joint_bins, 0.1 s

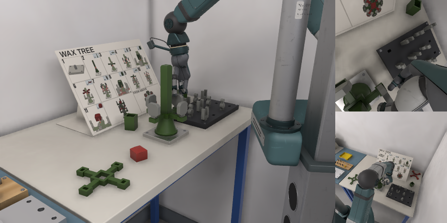R joints -59 30 98 64 77, 267 421 920, -65 5 -76, 70 -35 -62, 17, tips 15 24 124, 15 70 125, 7 42 71. Torso joints 580. Base. Camera -727 365 1220, 94 8 -34, 9 -100 1

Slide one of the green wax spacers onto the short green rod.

128 127 128 129 128 42 128 128 128 128 128 128 128 128 128 128 128 128 128
